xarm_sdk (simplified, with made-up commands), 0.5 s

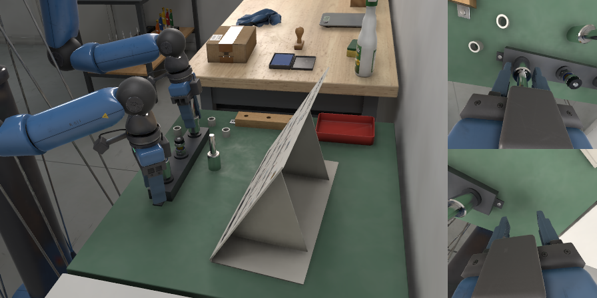R 380 -119 92, 0 0 -100, 60 -80 0, 56. L 363 214 81, 15 0 -99, 0 -100 0, 43. Base. Camera 744 -810 669, -23 81 -54, 97 24 -7
right.set_servo_cartesian([379.8, -119.5, 92.1, 179.8, -0.2, 37.2])
right.set_gripper_position(504)
left.set_servo_cartesian([363.0, 213.9, 81.1, 179.8, -8.8, 0.0])
left.set_gripper_position(391)
base.move(0.0, 0.0, 0.0)

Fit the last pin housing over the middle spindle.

right.set_servo_cartesian([408.4, -83.6, 107.2, 179.9, -1.8, 37.9])
left.set_servo_cartesian([363.9, 214.0, 130.4, 179.8, -8.8, 0.0])
left.set_gripper_position(405)
base.move(-0.1, 0.0, 0.0)
